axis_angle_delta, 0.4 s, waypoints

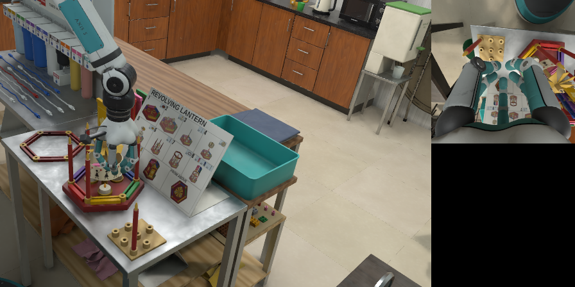R 350 -398 1050, 0 0 -100, 80 60 0, 24, tips 0 -20 147, 19 -6 146, 12 16 147, -11 16 147, -19 -6 147. Base. Camera -258 -1159 1715, 70 51 -50, 65 -75 14

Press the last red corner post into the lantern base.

position: -1.2 -9.8 -3.3; rotation: -0.48 -0.41 -0.78 0.7; gripper: 2.4; index: 0.0 0.0 0.0; middle: 0.0 0.1 -0.1; ring: -0.1 0.1 0.0; little: 0.0 0.0 0.0
base: 0.0 0.0 0.0
